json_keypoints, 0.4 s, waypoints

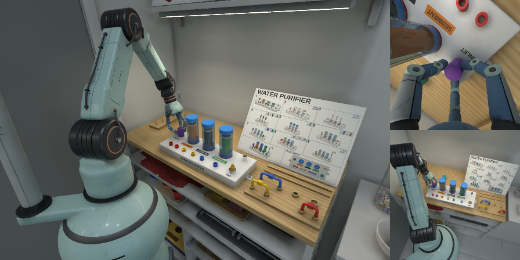R 367 -247 71, -23 -21 -95, 64 70 -32, 28, tips 0 -23 147, 19 11 145, -19 11 146. Base. Camera -599 -226 591, 87 -9 -48, -13 -99 -5
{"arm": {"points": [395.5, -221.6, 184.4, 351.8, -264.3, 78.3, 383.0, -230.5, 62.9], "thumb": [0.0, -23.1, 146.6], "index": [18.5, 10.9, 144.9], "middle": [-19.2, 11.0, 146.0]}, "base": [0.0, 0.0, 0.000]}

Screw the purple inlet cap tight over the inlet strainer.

{"arm": {"points": [395.7, -221.1, 184.5, 351.1, -246.0, 74.6, 383.7, -248.9, 67.2], "thumb": [0.0, -14.0, 142.6], "index": [13.1, 8.5, 143.5], "middle": [-12.2, 4.2, 142.1]}, "base": [0.2, 0.0, 0.000]}
